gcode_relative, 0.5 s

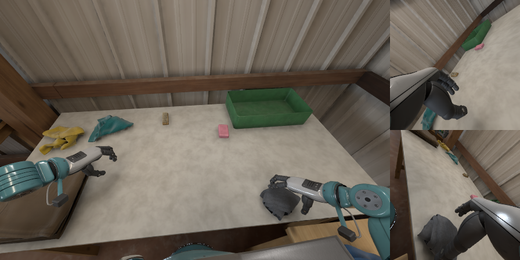R 254 -353 85, 0 0 -100, 84 54 0, 96, tips 15 -12 123, 22 106 124, 4 106 126. L 435 264 143, 21 -15 -97, -79 56 -26, 41, tips 15 -19 125, 21 -74 125, 4 -74 125. Base. Head -8 48. Camera 124 -11 632, 66 -9 -74, -14 -99 0

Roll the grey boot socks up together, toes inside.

T1 G91 G1 X-1.3 Y0.9 Z-4.5 A0.0 B0.0 C-1.3 S96.0
T2 G91 G1 X0.0 Y0.0 Z0.0 A0.0 B0.0 C0.0 S40.3
